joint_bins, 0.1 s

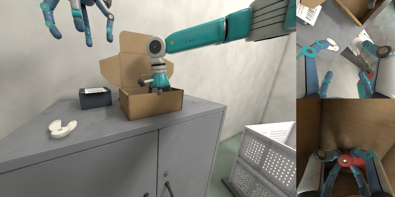R joints 90 45 -85 83 -87 84 -102, 533 -197 920, 3 -10 -99, 93 -37 7, 29, tips 0 -21 123, 21 0 123, 0 21 123, -21 0 123. L joints 110 32 -68 74 -69 103 -15, 456 33 1134, -3 -3 -100, 9 -100 3, 89, tips 0 51 123, 51 0 123, 0 -51 123, -51 0 123. Torso joints 413. Base. Head -17 15. Camera 167 -28 1053, 92 -29 -27, -30 -95 0

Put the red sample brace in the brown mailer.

128 128 128 128 128 128 128 62 128 126 128 131 128 129 128 131 128 125 128 128 128 128 128 128 128 128 128 181 128 128 128 128 128 128 128 128 128 128 128 128 128 128 128 128 128 128
